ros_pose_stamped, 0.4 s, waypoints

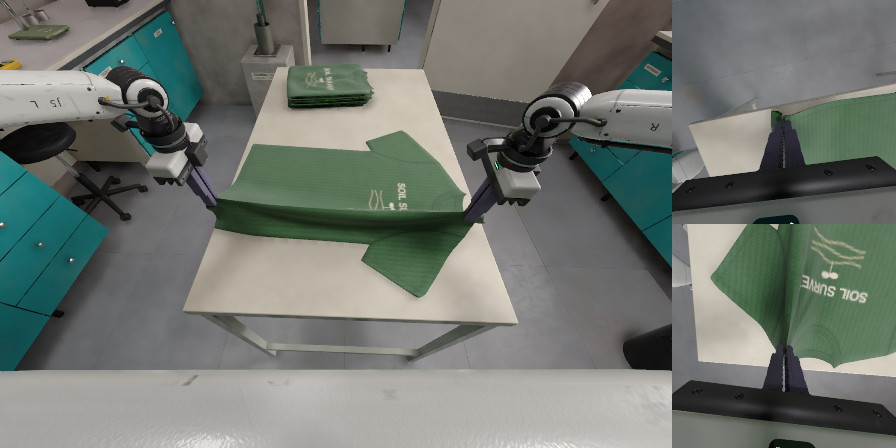R 484 -315 895, 4 0 -100, 100 -8 4, 5. L 534 305 896, 4 0 -100, 100 -8 4, 4. Base. Head 0 55. Camera 142 0 1345, 58 0 -82, 0 -100 0
right_pose: {position: {x: 0.4838, y: -0.3150, z: 0.8954}, orientation: {x: 0.733, y: 0.680, z: 0.013, w: 0.012}}
right_gripper: {position: 0.0046}
left_pose: {position: {x: 0.5336, y: 0.3054, z: 0.8959}, orientation: {x: 0.735, y: 0.677, z: 0.015, w: 0.012}}
left_gripper: {position: 0.0044}
base: {forward: 0.0000, left: 0.0000, turn_left: 0.000}
head: {pan: -0.001, tilt: 0.958}

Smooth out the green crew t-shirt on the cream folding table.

right_pose: {position: {x: 0.5056, y: -0.3167, z: 0.9355}, orientation: {x: 0.729, y: 0.684, z: 0.019, w: 0.020}}
right_gripper: {position: 0.0061}
left_pose: {position: {x: 0.5474, y: 0.3057, z: 0.9368}, orientation: {x: 0.729, y: 0.684, z: 0.022, w: 0.022}}
left_gripper: {position: 0.0062}
base: {forward: 0.0001, left: 0.0000, turn_left: 0.000}
